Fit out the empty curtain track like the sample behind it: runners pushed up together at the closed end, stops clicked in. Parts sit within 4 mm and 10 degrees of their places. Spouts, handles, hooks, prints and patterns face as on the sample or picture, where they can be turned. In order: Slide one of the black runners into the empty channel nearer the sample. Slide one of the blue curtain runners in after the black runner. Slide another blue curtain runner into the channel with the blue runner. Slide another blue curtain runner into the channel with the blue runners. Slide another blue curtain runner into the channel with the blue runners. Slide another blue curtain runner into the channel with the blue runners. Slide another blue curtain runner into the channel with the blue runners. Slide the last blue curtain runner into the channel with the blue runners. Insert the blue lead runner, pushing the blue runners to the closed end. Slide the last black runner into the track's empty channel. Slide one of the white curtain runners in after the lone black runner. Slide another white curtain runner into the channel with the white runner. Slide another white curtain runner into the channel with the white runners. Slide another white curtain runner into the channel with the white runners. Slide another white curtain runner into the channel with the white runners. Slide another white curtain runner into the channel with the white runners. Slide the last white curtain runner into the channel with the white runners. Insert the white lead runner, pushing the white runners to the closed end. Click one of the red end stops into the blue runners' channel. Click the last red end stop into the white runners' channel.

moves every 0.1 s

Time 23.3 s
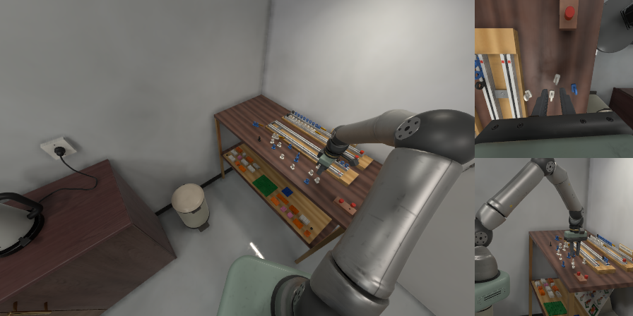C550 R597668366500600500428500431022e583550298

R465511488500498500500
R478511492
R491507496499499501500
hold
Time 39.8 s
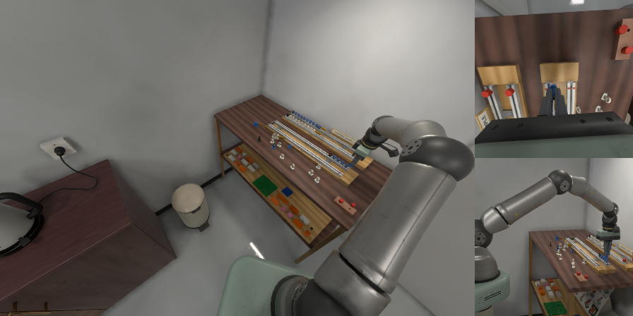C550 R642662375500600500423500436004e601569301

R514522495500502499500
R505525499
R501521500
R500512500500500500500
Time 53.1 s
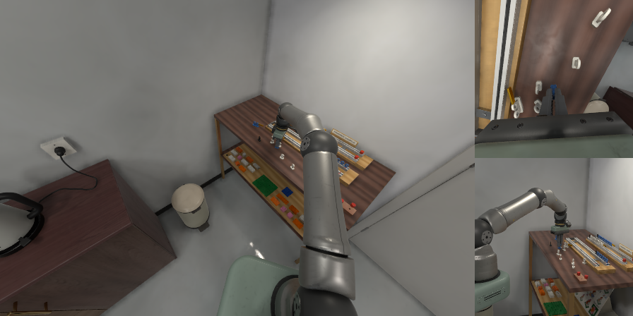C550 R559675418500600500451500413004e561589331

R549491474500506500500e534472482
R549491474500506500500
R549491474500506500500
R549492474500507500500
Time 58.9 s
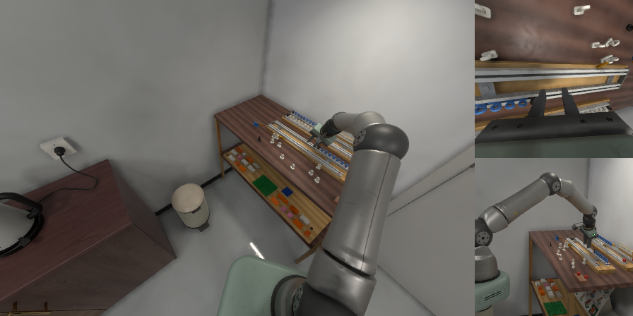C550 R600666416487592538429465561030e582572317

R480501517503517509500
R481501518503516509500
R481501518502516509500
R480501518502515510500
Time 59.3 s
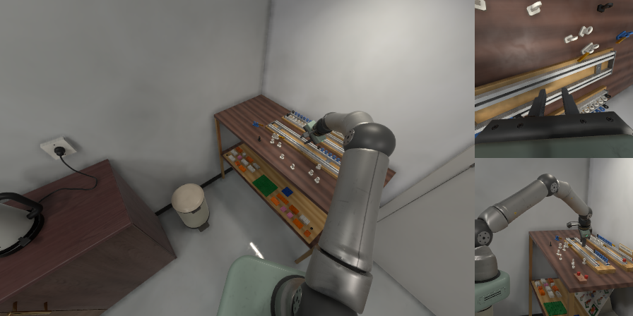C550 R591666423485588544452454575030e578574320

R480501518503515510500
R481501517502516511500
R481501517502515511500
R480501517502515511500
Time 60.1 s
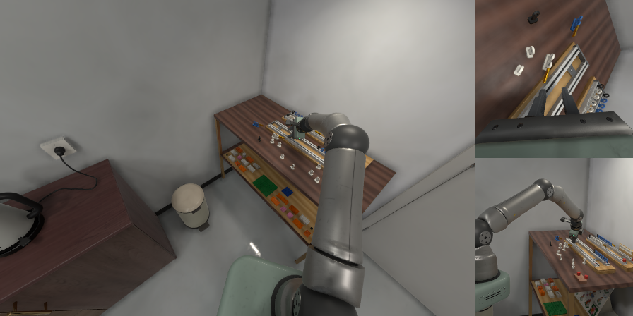C550 R574667439479579557508443582030e570580326

R480501517502514512500
R480501517501514513500
R481500518501514513500
R481501518501513513500
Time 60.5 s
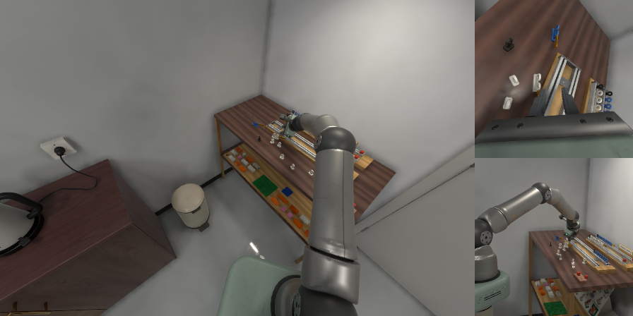C550 R565668446478574563536446576030e566585329

R481501517501513513500
R481501517501513513500
R480500517502512514500
R481501517501512514500
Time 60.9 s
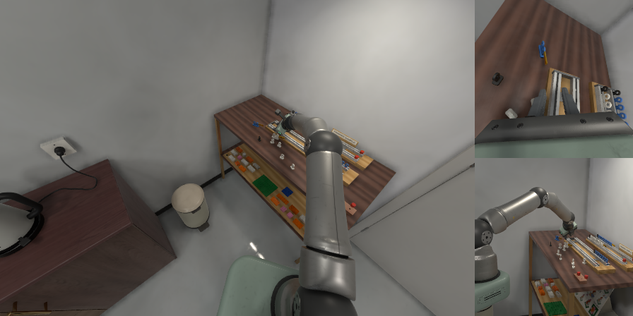C550 R556668454476568569560455566030e562591332

R481500517501512514500
R479500517501512515500
R481500517501512515500
R481501518501511515500
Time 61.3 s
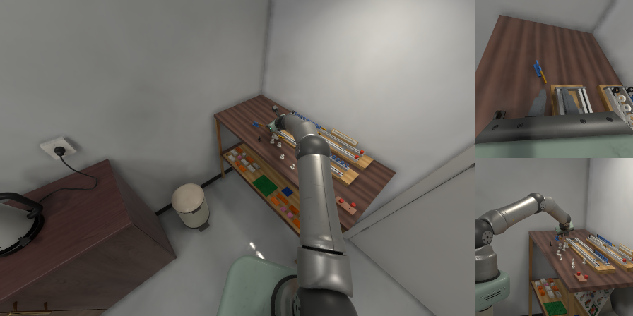C550 R548668462474562574580471552030e556598334

R480501518501511515500
R481502517500510515500
R481504516500510515500
R488505512501508513500
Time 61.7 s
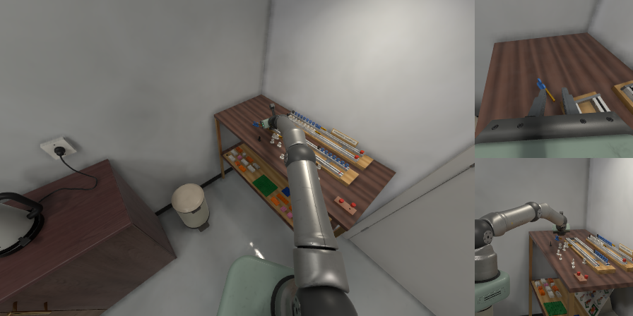C550 R539669469473556578592492538030e551610336

R493504506501506510500
R499502502
R500501501500501501500
hold
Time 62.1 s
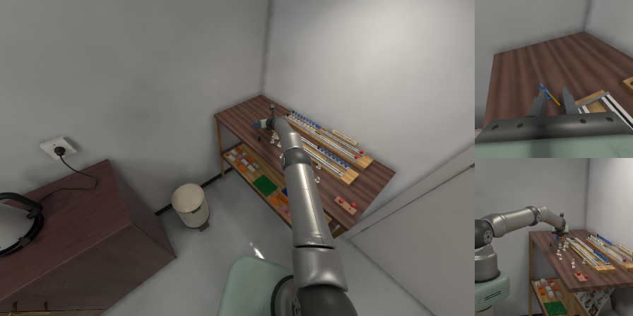C550 R537670471472553580594500533030e550614337

hold
R500506500
R500512500500501500500
R500515500
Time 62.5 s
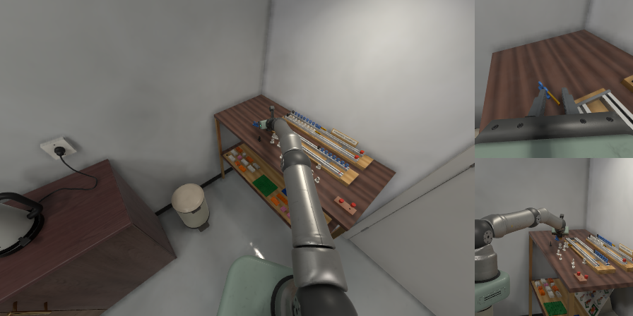C550 R537673471473553580595500533030e550617337

R500514500
R499510500500499500500
R496505499500498500495
R495501498501497500500
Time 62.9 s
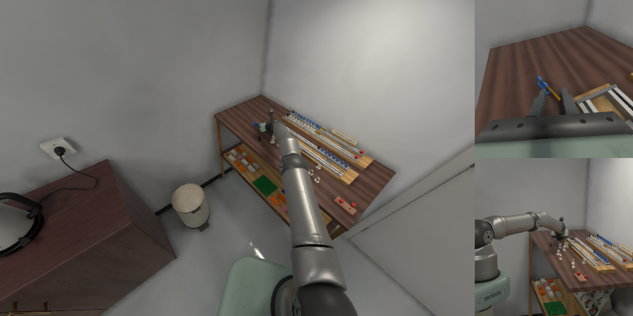C550 R537677470471553580594500534025e550621337

R495500498500497500496
R495500498500497500500
R494500498500497500495
R495500498500498500500
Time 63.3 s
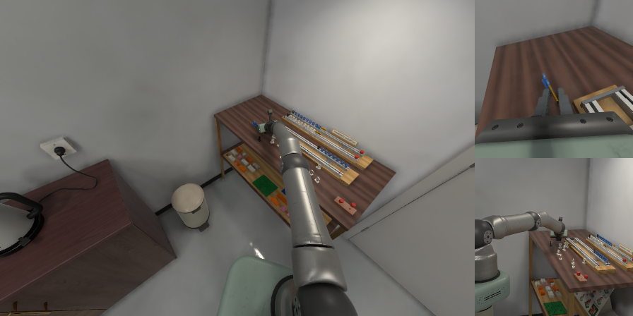C550 R534677470468553579593500538016e550621337

R495500499500498500500
hold
R499500500
hold
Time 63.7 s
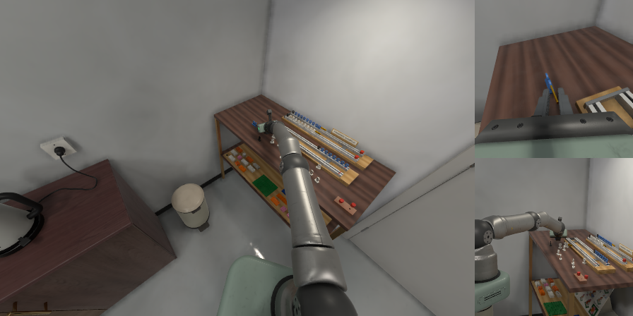C550 R533677469467553578592500540016e550621337

R500500500500500500484
hold
hold
hold
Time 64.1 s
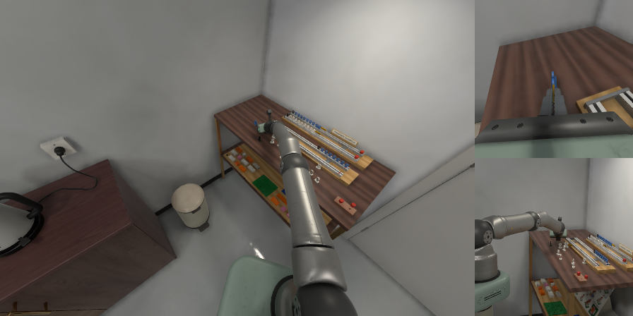C550 R533677469467553578592500540002e550621337

hold
hold
R500489499500499500500
R503478497
R516474488500499500500
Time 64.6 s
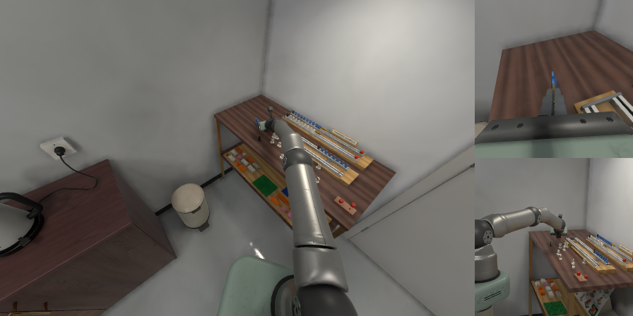C550 R534671468466553578591500540002e551615337

R528480476499498500500
R536486468499497500500
R538493464499496500500
R539497463
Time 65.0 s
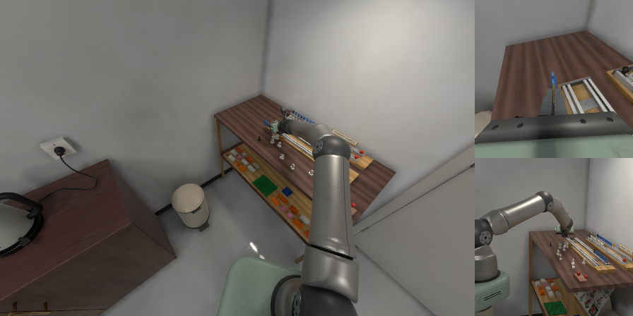C550 R550666454463554576590500544002e569594331

R541497463500497500500
R541497463500497500500
R541497463499497500500e540484474
R541497463499497500500e535486474
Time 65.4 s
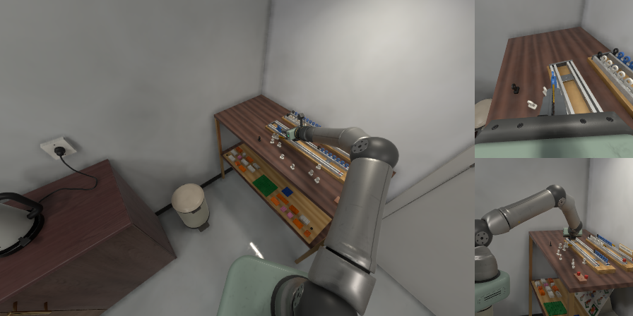C550 R568664438460554574588499547002e589585320

R542498464499497500500
R541498464500497500500
R541497463500497500500
R542497464500497501500
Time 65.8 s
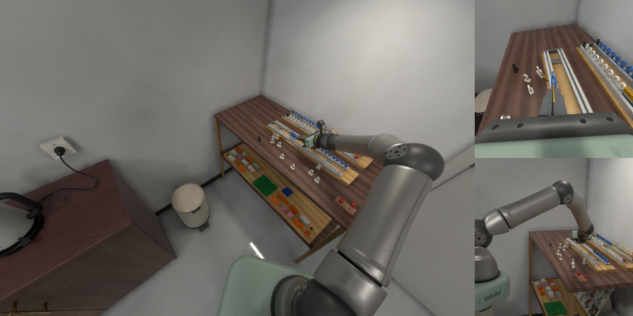C550 R587663422457554573586499551002e602579308

R541498464499497500500
R541497464499497500500
R541496464500498500500
R541498463500498500500
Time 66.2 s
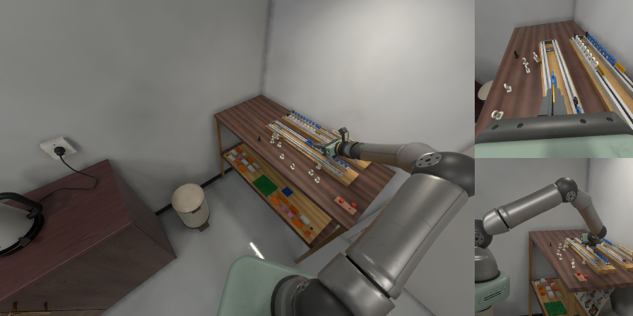C550 R605662406455554571584500554002e609575297

R541497464500497500500
R541497464499497500500
R541497464499497500500
R540497464500497500500
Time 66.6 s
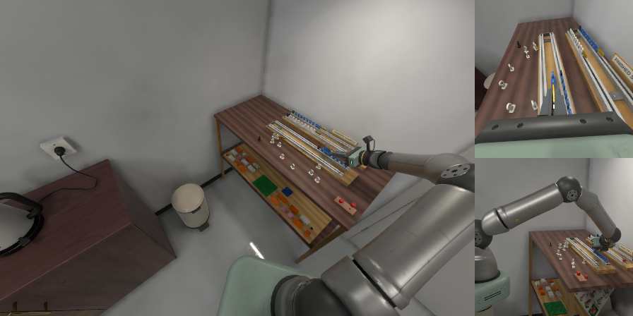C550 R624660390452555568582500558002e615574288

R540497464
R541497464500498500500
R540497464500497500500
R540498465500497500500
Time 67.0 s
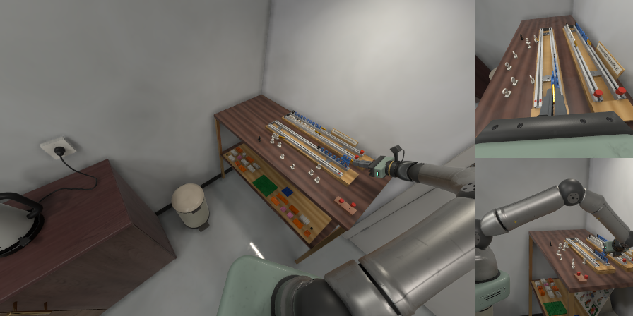C550 R642659374449555567580500561002e621575280

R539500466500497500500
R528511475
R515523486
R507527495
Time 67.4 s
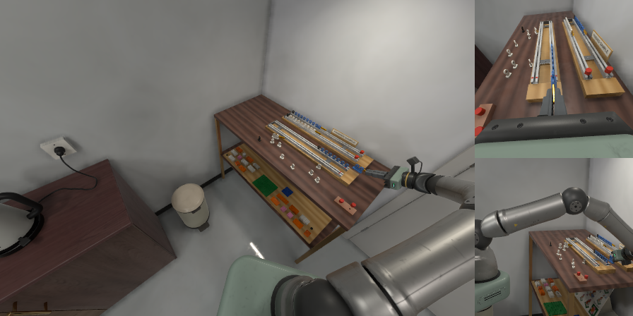C550 R653665365448555566578500562002e626582276

R502524499
R499515501
hold
R500500500
R500500500
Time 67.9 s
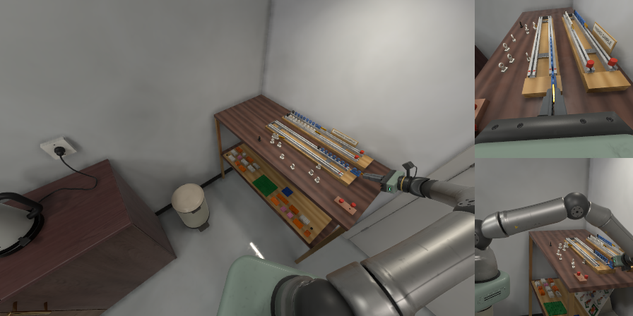C550 R653671365448555566578500562002e628587277

hold
R498502502
R496504504
R493503509
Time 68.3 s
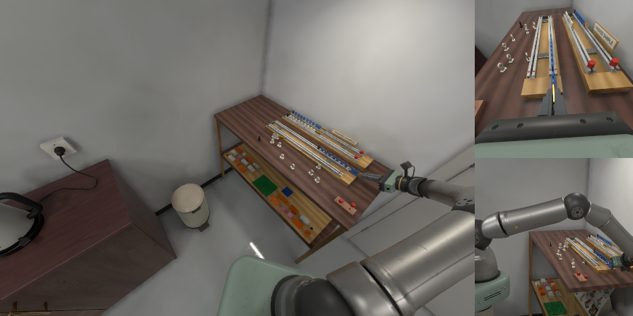C550 R651671366448554566578500562002e628587277

R491501512
R492501510
hold
hold
hold
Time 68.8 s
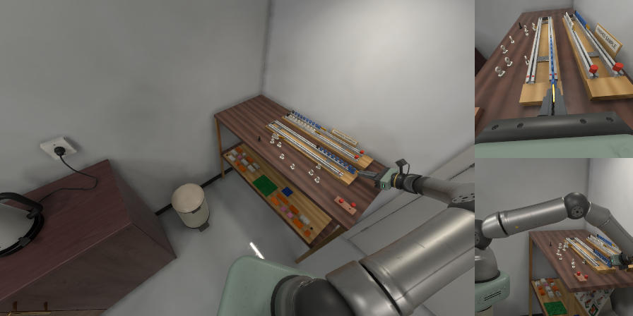C550 R649671369448554566578500562002e627587279

R495500506
R489500514
R482500522
R479500527
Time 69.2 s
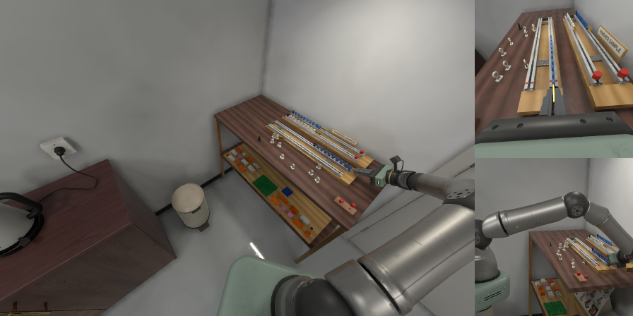C550 R645671374448555566578500562002e625586282

R474500533
R472500537
R471500538
R470500538
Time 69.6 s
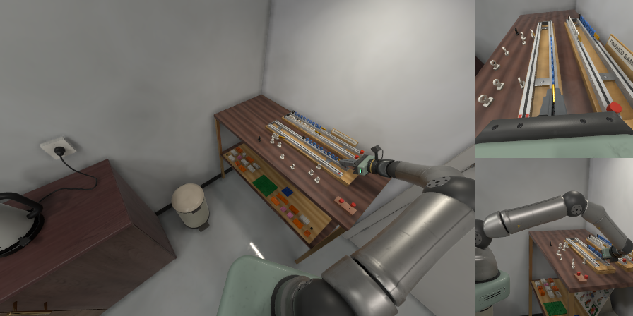C550 R632671390448555565578500562002e620587291

R470500538
R471500538500500500500
R470500538
R470500538
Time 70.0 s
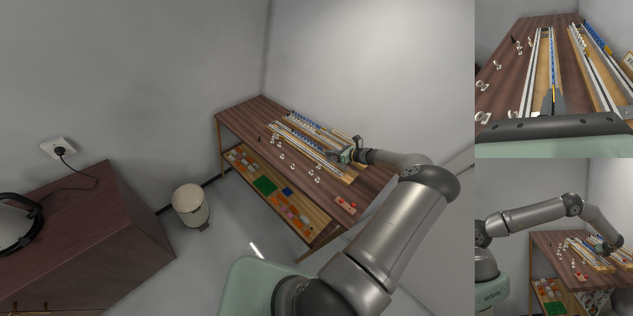C550 R619671407447555565578500563002e613590302

R470500539
R471500537
R475500533
R479500527
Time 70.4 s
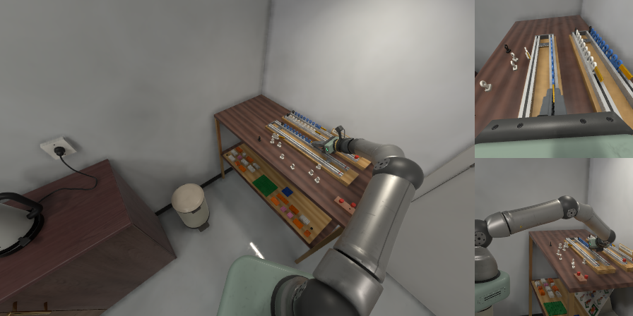C550 R606671423448555565578500563002e605595312

R485500519
R491500512
R494500507
R496500505
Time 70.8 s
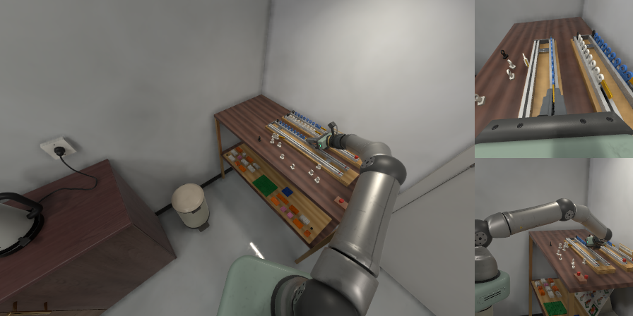C550 R601671429448555565578500562002e601598316

hold
R500500500500500500520
hold
hold
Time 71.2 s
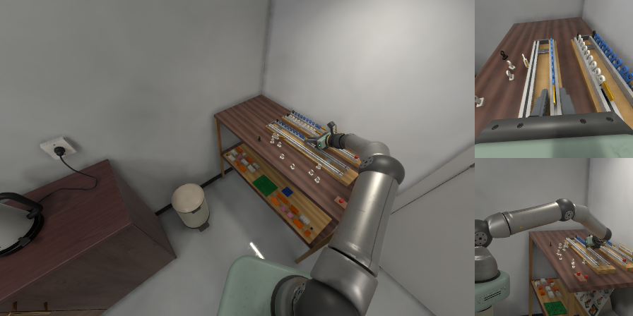C550 R600671429448555565578500562022e601599316

hold
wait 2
R500488500
R498477501499500500500
R488471502494502497500
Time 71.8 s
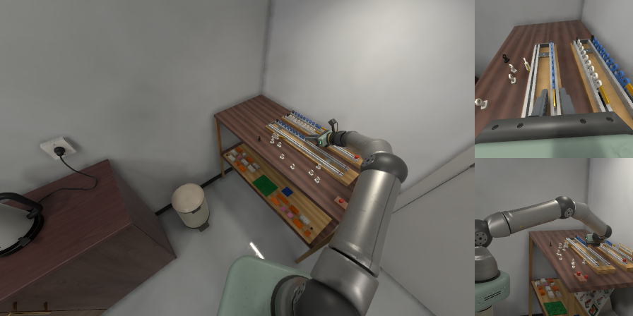C550 R600666430448555565578500562022e600595316

R476474503489504495500
R461486506488505494500
R453502507488506494500
R448509509489506494500
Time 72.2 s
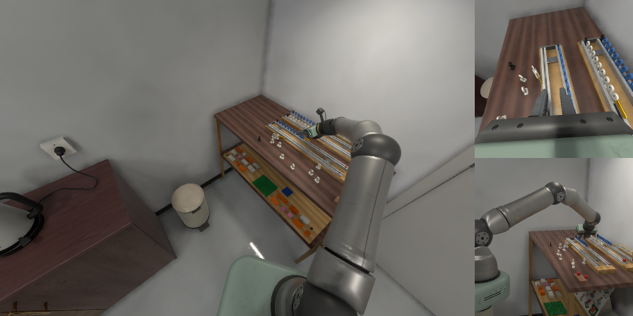C550 R585661432458569558583504556022e585581320

R447509508489505494500
R448509508489505494500
R448508508489506493500
R448508508490506493500
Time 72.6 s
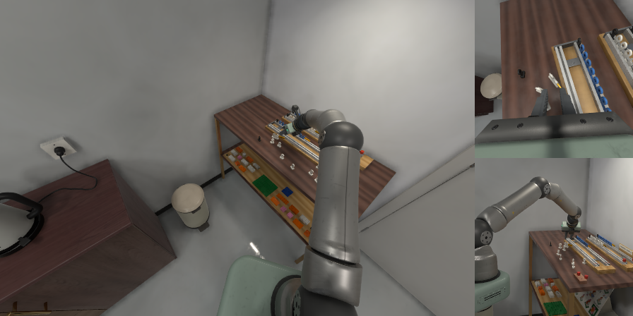C550 R562664435469582549588504548022e563577326

R448509508490506494500
R448509508490506494500
R450508507491506493500
R462510505492506494500
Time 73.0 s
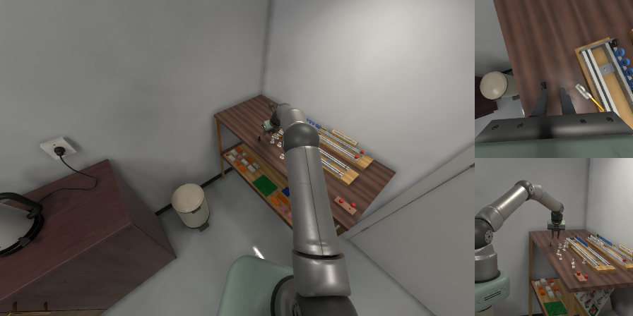C550 R539668438482591538592502540022e541584331

R477511503494504496500
R490507501497502498500
R497502500
hold
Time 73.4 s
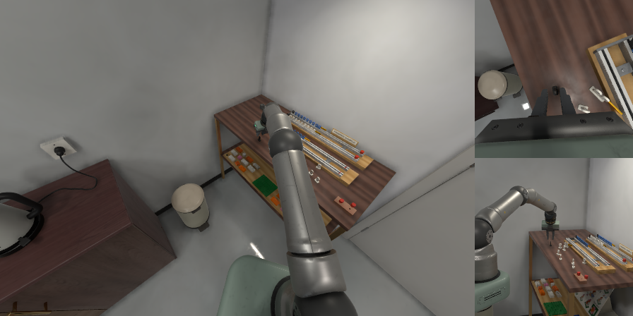C550 R532671439487593534593500536022e535590333

hold
hold
R500500500
R500507501500498500500
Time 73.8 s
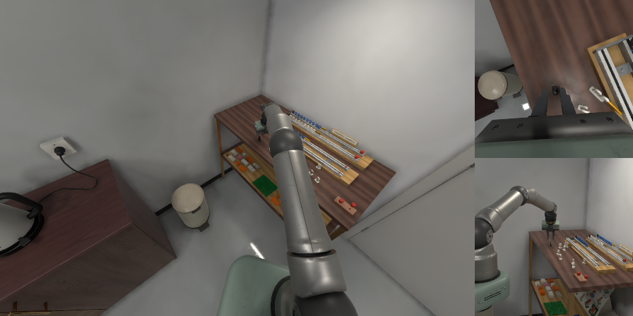C550 R532671439487593534593500536022e535590333

R500520501500495500500
R501523500500494500500
R500513500
R499503500
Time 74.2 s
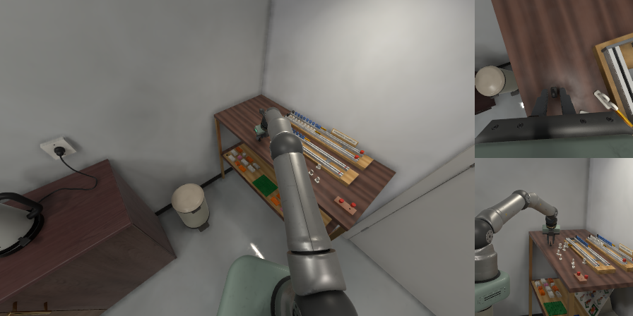C550 R533678439485593533591500542022e537595334

hold
R500501500
R500500500500500500478
hold
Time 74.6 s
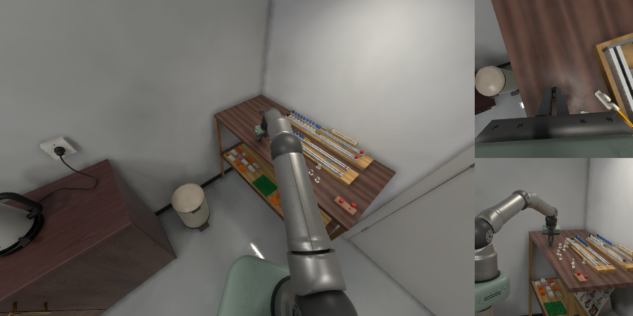C550 R533679439485593533591500542004e537595334

hold
hold
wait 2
R505492497
R512485492500499500500
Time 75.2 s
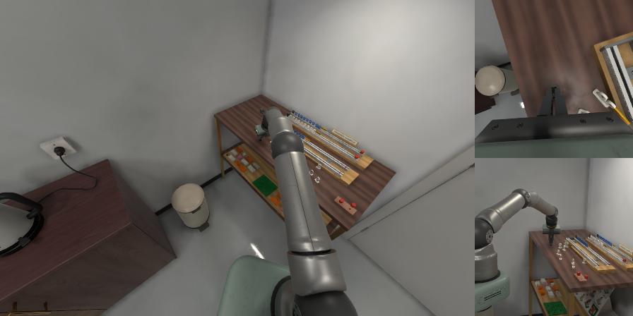C550 R534676438485593533591500542004e537593334

R525487481499498500500
R538493471499497500500
R544495466500497500500
R544495466500497500500
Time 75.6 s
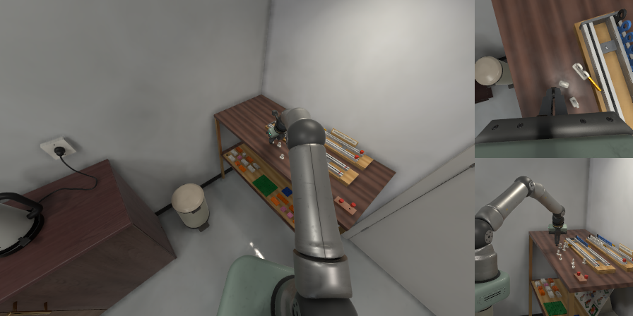C550 R551673426484593532589500546004e544578329

R544496467499497500500e532473485
R544496467499497500500
R545496467500497500500
R543497467500497500500
